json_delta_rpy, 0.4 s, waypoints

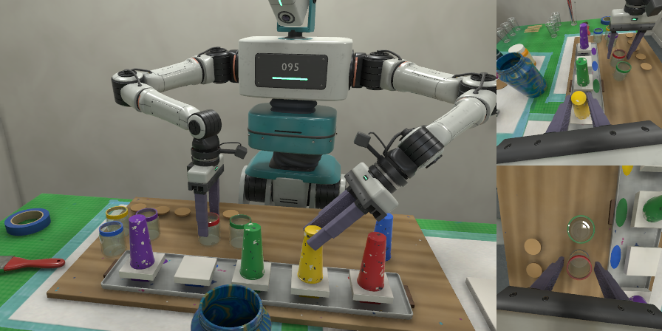R 440 -151 70, 0 0 -100, 100 0 0, 75. L 576 117 156, 18 -68 -71, -97 -26 1, 37. Base. Camera 1232 147 562, -90 -22 -37, -24 97 0

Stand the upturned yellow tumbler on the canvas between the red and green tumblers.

{"right": {"position": {"x": 0.0, "y": -0.2, "z": -19.5}, "grip": 0.41}, "left": {"position": {"x": 0.0, "y": 0.0, "z": -5.0}, "grip": 0.40}, "base": {"forward": -0.1, "left": 0.0, "turn_left": 0.0}}
